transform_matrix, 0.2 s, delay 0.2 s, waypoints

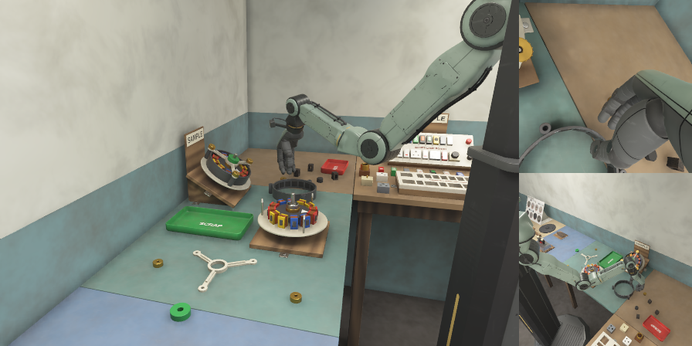R 619 345 76, -28 -4 -96, 95 12 -28, 30, tips 19 31 149, 27 80 150, 5 81 150, -16 81 146. Base. Camera -690 608 512, 94 -11 -32, -12 -99 0
matrix: -0.123 0.953 -0.276 0.619 0.992 0.118 -0.037 0.345 -0.003 -0.278 -0.961 0.076; gripper: 0.030; thumb: 0.019 0.031 0.149; index: 0.027 0.080 0.150; middle: 0.005 0.081 0.150; ring: -0.016 0.081 0.146
base: 0.000 0.000 0.000

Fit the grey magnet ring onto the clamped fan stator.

matrix: -0.131 0.953 -0.275 0.619 0.991 0.127 -0.035 0.346 0.002 -0.277 -0.961 0.032; index: 0.027 0.081 0.150
